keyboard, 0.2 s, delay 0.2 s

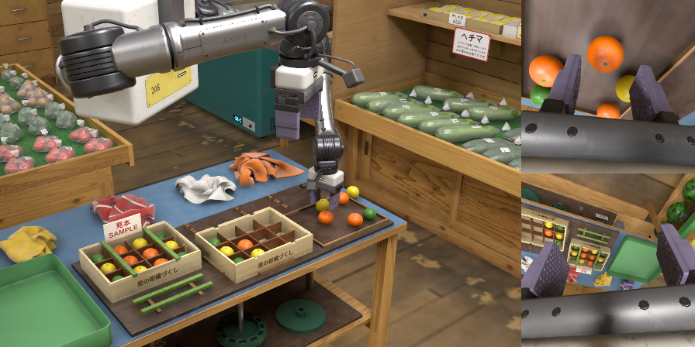R 64 410 1056, 0 100 0, -40 0 -92, 94. L 188 929 1729, 0 100 0, -78 0 63, 53. Base. Camera 1019, 0 44 90, 100 0 0

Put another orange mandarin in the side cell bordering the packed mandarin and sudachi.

L> d1 w1
